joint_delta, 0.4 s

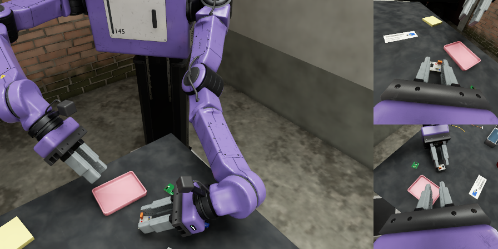R joints 92 17 78 66 116 51 -77, 630 66 107, 14 71 -69, 98 0 21, 21. L joints 60 -4 -129 39 -26 127 -146, 674 189 34, 17 -89 -43, -98 -18 -1, 29. Torso joints 702. Camera 1002 345 577, -76 -16 -63, -20 98 -1

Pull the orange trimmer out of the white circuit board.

R485438508415504516480500 L458426356691436611442490
